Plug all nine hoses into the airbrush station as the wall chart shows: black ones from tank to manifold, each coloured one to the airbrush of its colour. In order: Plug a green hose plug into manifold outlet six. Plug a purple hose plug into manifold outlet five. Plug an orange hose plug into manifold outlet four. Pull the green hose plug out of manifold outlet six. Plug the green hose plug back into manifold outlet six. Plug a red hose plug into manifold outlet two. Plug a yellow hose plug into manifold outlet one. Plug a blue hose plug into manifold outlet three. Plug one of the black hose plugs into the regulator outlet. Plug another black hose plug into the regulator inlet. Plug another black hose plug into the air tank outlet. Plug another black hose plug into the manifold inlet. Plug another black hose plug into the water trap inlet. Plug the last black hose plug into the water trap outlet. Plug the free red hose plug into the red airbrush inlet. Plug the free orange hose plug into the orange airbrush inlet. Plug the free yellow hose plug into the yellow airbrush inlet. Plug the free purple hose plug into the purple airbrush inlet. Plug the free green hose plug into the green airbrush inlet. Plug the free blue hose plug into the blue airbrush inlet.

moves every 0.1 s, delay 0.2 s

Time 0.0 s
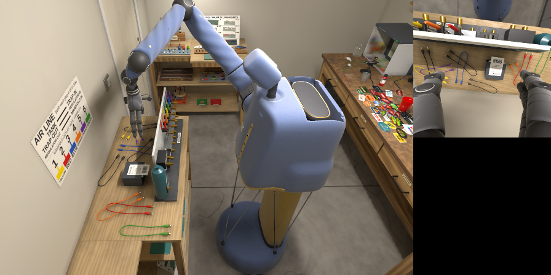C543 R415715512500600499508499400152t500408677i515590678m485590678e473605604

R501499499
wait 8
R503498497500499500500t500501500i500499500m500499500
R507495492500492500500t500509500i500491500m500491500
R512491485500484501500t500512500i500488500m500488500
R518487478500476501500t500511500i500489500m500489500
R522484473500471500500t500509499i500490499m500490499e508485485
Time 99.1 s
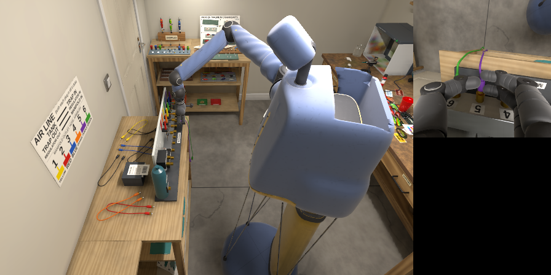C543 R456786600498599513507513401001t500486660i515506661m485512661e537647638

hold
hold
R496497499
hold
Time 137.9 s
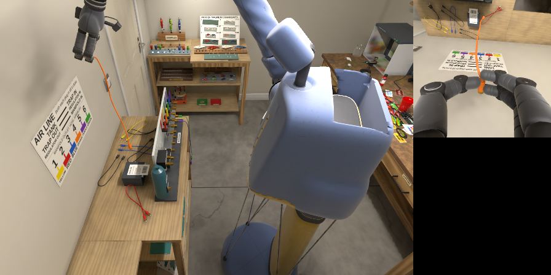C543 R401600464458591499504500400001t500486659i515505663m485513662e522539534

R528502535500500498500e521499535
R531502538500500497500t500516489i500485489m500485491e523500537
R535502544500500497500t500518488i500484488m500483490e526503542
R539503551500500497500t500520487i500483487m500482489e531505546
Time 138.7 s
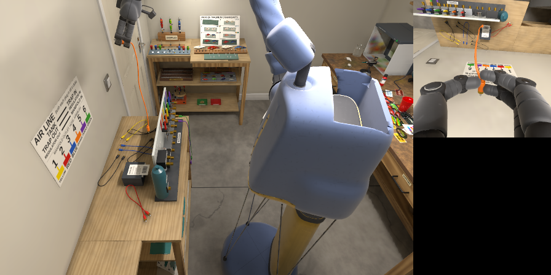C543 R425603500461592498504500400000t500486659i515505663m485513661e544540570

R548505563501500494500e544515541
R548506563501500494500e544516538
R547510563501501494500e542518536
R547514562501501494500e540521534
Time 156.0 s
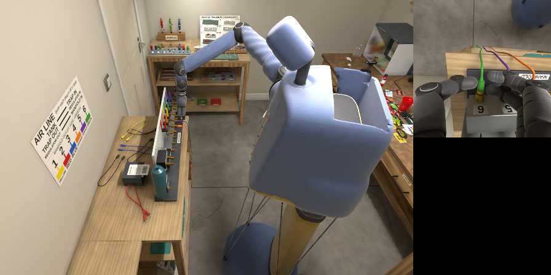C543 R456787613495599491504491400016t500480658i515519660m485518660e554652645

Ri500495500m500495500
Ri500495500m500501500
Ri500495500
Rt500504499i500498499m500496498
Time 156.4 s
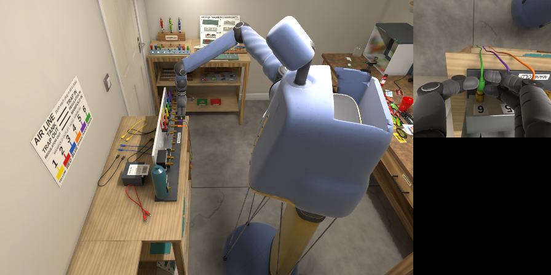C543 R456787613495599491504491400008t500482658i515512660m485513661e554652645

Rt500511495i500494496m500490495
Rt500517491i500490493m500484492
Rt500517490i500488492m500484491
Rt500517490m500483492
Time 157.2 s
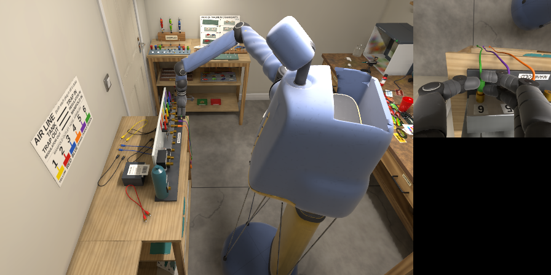C543 R456786613495599491504491400002t500484658i515506658m485512660e554652645

hold
hold
R499499499503499500500
R498498499505497500500
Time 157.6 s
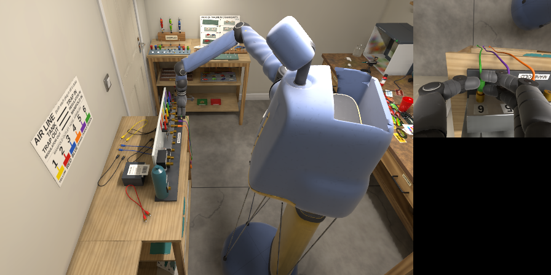C543 R456786613495599491504491400002t500485659i515506659m485512661e554652645

R497498499502498500500
R496499499496499500500
R496499499493500501500
R496499499494500501500t500518488i500487492m500481490
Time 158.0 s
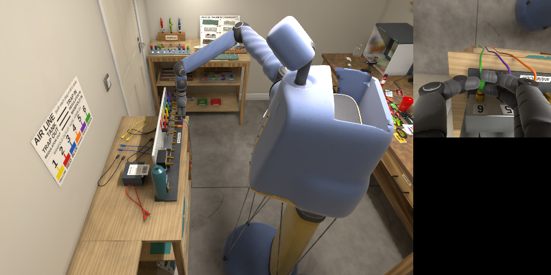C543 R456786613495600494506494400002t500485659i515506659m485512661e553651644

R496498499502500501500
R496498498508500501500
R496498498505500501500
R495498499498500500500e498499500
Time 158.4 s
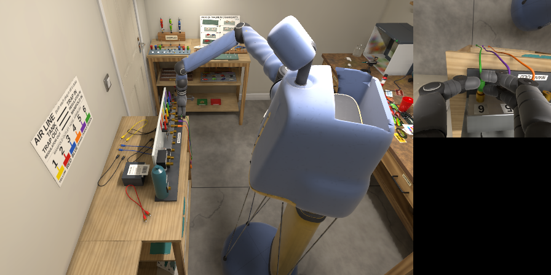C543 R456786613494599491506491401002t500485659i515506659m485512661e554652645

hold
R496498499
hold
hold
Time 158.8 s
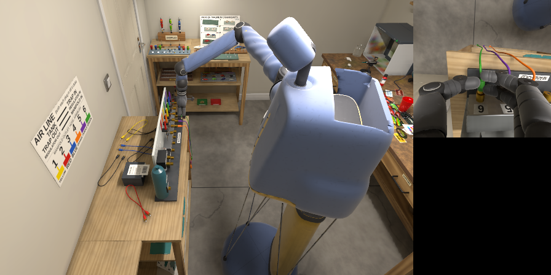C543 R456786613494599491506491401002t500485659i515506659m485512661e554651645

R498498498503500499500
R501498498504500499500
R502498499499500499500
R504498499493500499500
R505498499498500500500
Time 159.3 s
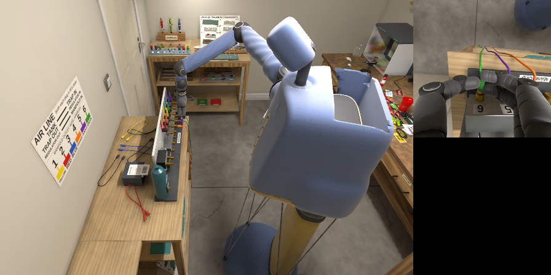C543 R456786613495600494506494400002t500485659i515506659m485512661e553651644

R506499499506500500500
R505499498505500500500
R504499498499500499500
R505499499497500499500
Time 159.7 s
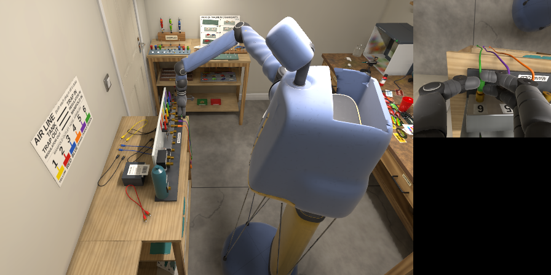C543 R456786613495600493506493400001t500485659i515505659m485512661e554651645

R504499499498500500500
R504499499
hold
hold
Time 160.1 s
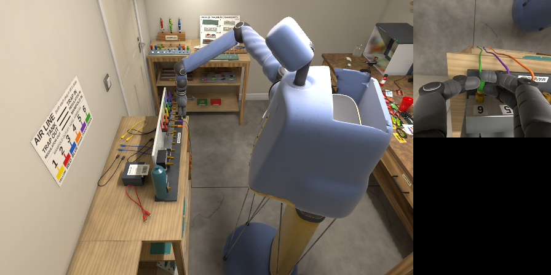C543 R456786613496599491506491401001t500485659i515505659m485512661e554651645

Rt500519487m500480489
hold
R502499499499500500500
R499499499496500500500
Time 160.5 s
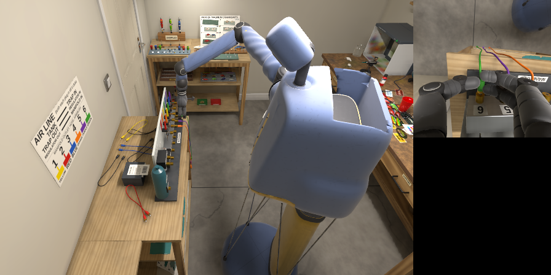C543 R457786613496599491506491401001t500485659i515505659m485512661e555652645

R497499500
R495498499502500500500
R493498499506499501500
R493499499507498502500
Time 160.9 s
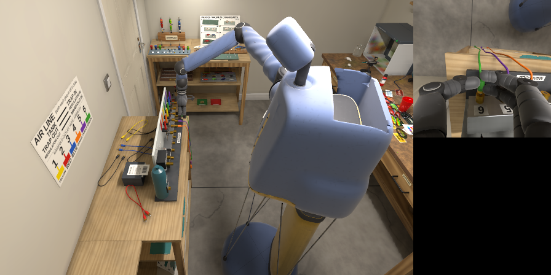C543 R456786613496599487506487401001t500485659i515505659m485512662e555652645

hold
R496499499499502502500e501501500
R496499498495504502500e504501501
R496498498493504500500e502503501
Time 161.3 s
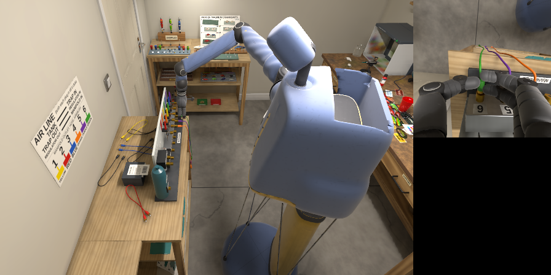C543 R456786613494600494508494401001t500485659i515505659m485512662e553652644

hold
R495498499502499499500
R495498499504498500500
R495498499503499500500
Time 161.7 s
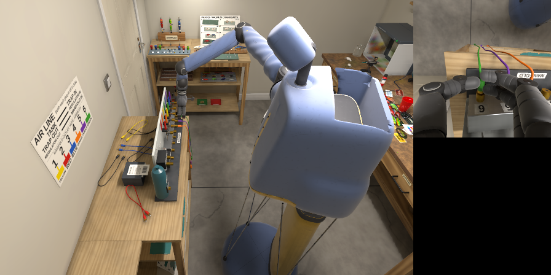C543 R456786613494599487504488401001t500485659i515505659m485512662e555652645

hold
hold
R499499499503500499500
R502498499505500499500
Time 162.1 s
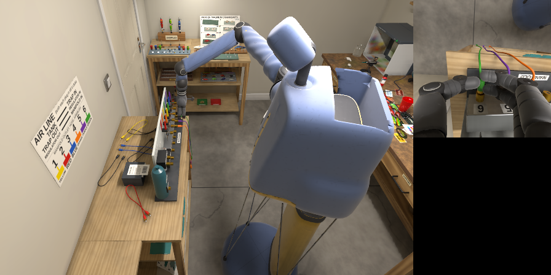C543 R456786613494599491506491401001t500485659i515505659m485512662e554651645

R504498499499500499500
R506499499492500499500
R509499500495500499500
R511499499502500500500
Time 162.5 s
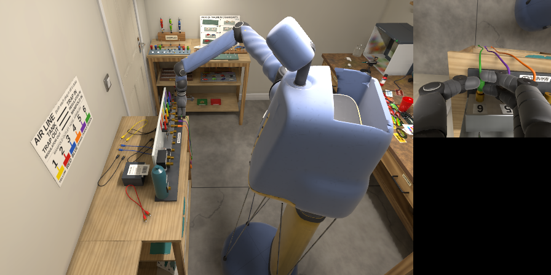C543 R456786613495600493506493400001t500485659i515505659m485512662e554651645

R512499498504500500500
R511499498
R505498499
hold
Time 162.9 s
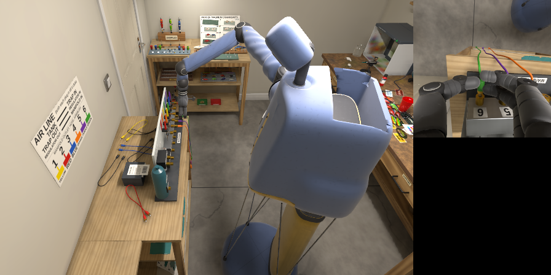C543 R459786613496599491506491401001t500485659i515504659m485512662e557652646

hold
hold
hold
hold
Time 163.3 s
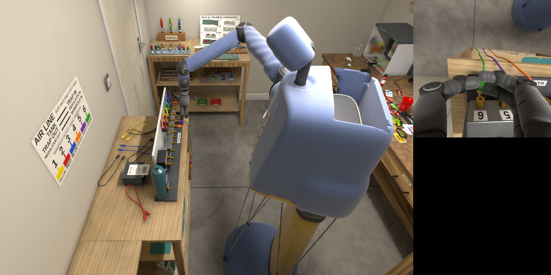C543 R460786614496599491506491401000t500486659i515499655m485512662e558652646

hold
hold
hold
hold
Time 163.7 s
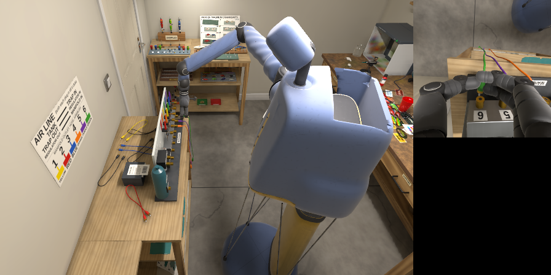C543 R460786613496599491506491401000t500486659i515498655m485512663e558652646

hold
hold
hold
hold
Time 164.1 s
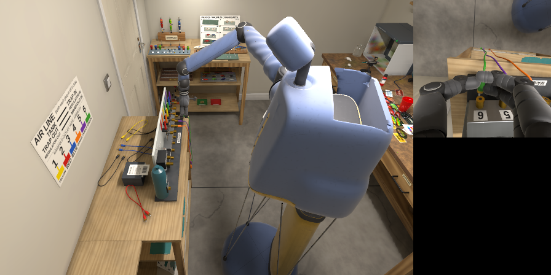C543 R460786613496599491506491401000t500486659i515498655m485512663e558652646

hold
R499498499504494499500
R498498499506488498500
R496498498505490498500
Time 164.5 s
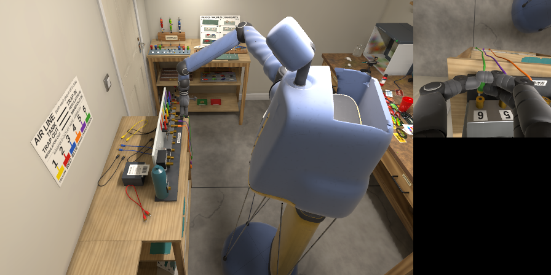C543 R460786613496599491506491401000t500486659i515498655m485512663e558652646

R497499498
R497499498501500500500e493498498
R496498499
R496498499497500500500
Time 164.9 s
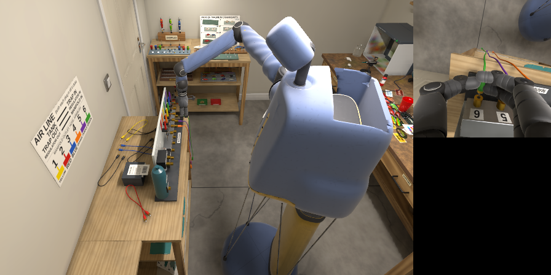C543 R459786614498600497517497402000t500486659i515498655m485512663e552650644

R497498499494500500500
R498498500493500500500
R498498500493500500500
hold
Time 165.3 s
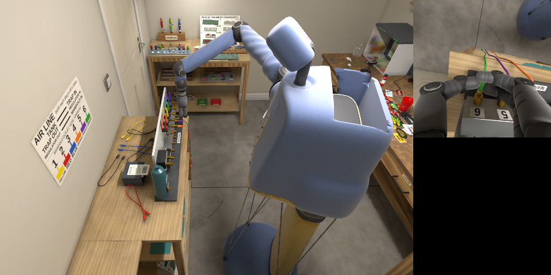C543 R457786613498600493517493402000t500486659i515498655m485512663e552650644

hold
hold
hold
hold
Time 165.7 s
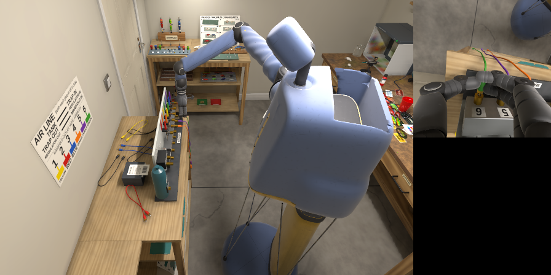C543 R457786613499599487517487402000t500486659i515498655m485513663e553651644

hold
hold
hold
hold
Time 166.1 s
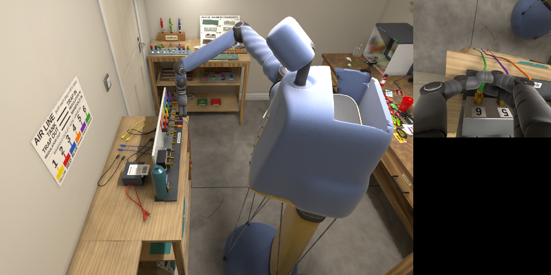C543 R457786613499599487517487402000t500486659i515498655m485513663e553651644

hold
R496498499
R493498499500500499500
R492498498503500500500
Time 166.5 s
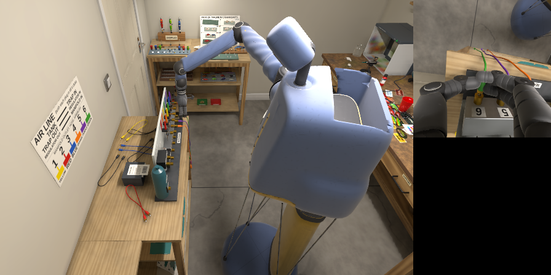C543 R457786613499599487517487402000t500486659i515498655m485513663e553651644

R492498498506500502500
R493498499507501502500
R494498500506501502500
R494498500501501502500
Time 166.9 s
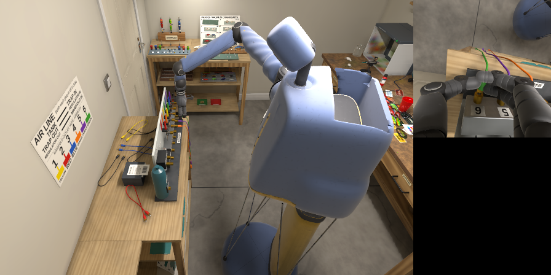C543 R456787613498600490518491402000t500487659i515498655m485513662e551651644

R495498500496501501500
hold
hold
R494497500501500501500
